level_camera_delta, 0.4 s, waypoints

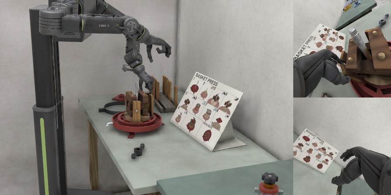R 55 397 1784, 22 96 17, 92 -26 29, 59, tips 12 4 105, 20 75 105, 6 75 106, -9 34 55, -18 33 50. L 1 680 2185, 0 100 -2, -82 1 58, 25, tips 12 -14 105, 12 -64 106, 5 -38 53, -8 -35 47, -18 -35 43. Base. Camera 847, 0 31 95, 100 -1 0

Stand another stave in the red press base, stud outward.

R500500500500500500501t500500500i500500500m500500500r500500499l500500500 L500500500500500500505t500503500i500498500m500500500r500500500l500500500
